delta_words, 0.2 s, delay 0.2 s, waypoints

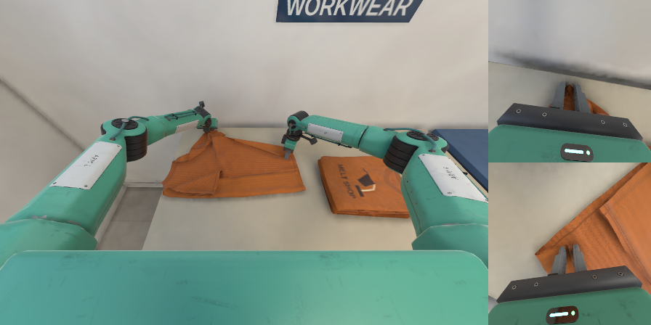R 223 652 539, -3 100 -9, -42 -9 -90, 15. L -200 654 748, 1 84 54, 100 -1 0, 19. Base. Head 0 53. Camera 671, 0 80 60, 100 0 0

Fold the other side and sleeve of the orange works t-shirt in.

R right 2 away 4 tipaway 0 close 10 L down 4 tipnear 1 close 14 B500500500 E500500
